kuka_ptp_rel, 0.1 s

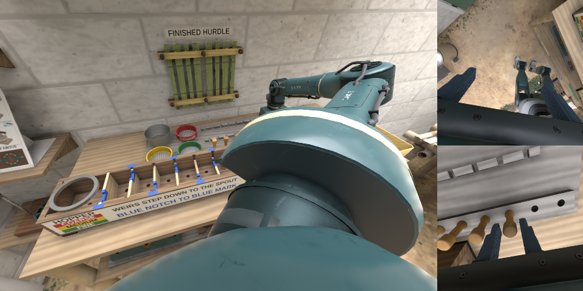R joints 71 108 -97 73 -77 69 4, 180 -719 91, -1 0 -100, -67 -74 1, 32. L joints 154 58 -115 100 -53 114 -138, 347 316 466, 0 0 -100, 0 -100 0, 110. Torso joints 447. Base. Head -59 42. Camera 72 -72 542, 38 -64 -67, -86 -51 0

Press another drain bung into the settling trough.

R: PTP_REL {A1 0.00, A2 -0.06, A3 -0.03, A4 -0.09, A5 0.04, A6 0.00, A7 -0.04}
R: GRIP(0.0)
L: PTP_REL {A1 -0.02, A2 -0.06, A3 0.00, A4 -0.02, A5 0.01, A6 -0.02, A7 0.01}
